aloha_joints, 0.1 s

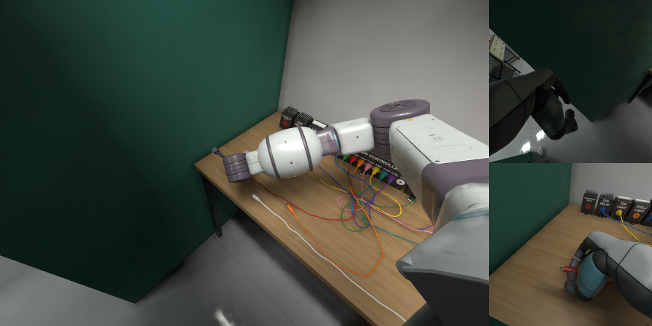R joints 89 51 -101 110 -157 85 -27, 704 -269 -2, 40 16 -90, 35 -94 -1, 0, tips 25 44 132, 27 71 135, 9 55 81. L joints 113 87 -66 124 88 -87 51, 538 419 440, -14 -17 -98, -97 -20 17, 6, tips 24 -40 133, 26 -77 135, 9 -54 93. Torso joints 489. Base. Head -27 47. Camera 181 -36 654, 61 -31 -73, -45 -89 0
[1.971, 1.521, -1.157, 2.162, 1.533, -1.527, 0.897, 0.05, 0.024, -0.040, 0.133, 0.026, -0.077, 0.135, 0.009, -0.054, 0.093, 1.551, 0.885, -1.757, 1.922, -2.732, 1.479, -0.467, 0.00, 0.025, 0.044, 0.132, 0.027, 0.071, 0.135, 0.009, 0.055, 0.081, 0.489, 0.000, 0.000, 0.000, -0.470, 0.821]

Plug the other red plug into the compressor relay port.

[1.971, 1.522, -1.156, 2.163, 1.533, -1.526, 0.896, 0.05, 0.024, -0.040, 0.133, 0.026, -0.077, 0.135, 0.009, -0.054, 0.093, 1.565, 0.894, -1.748, 1.943, -2.719, 1.495, -0.477, 0.00, 0.026, 0.053, 0.128, 0.029, 0.062, 0.130, 0.009, 0.055, 0.079, 0.489, 0.000, 0.000, 0.000, -0.470, 0.821]
